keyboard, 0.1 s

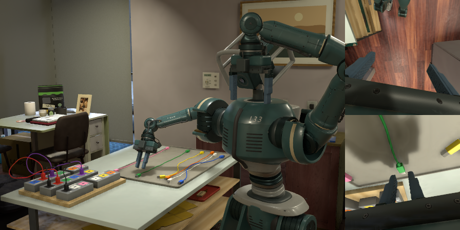R -161 580 1931, -24 86 -45, 88 0 -48, 24. L 221 161 1198, 0 100 0, 67 0 -75, 110. Base. Camera 633, 0 17 99, 100 1 0

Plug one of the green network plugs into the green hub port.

R> a1 f3 s1 k2 q1 j1
